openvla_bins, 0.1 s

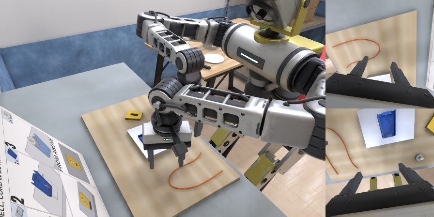R 71 43 747, 1 80 60, -55 -50 67, 103. L 9 140 627, 0 80 60, -100 5 -6, 65. Base. Camera 555, -1 -80 -60

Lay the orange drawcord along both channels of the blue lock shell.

137 139 116 127 126 126 239 131 132 123 128 99 107 150 128 128 128
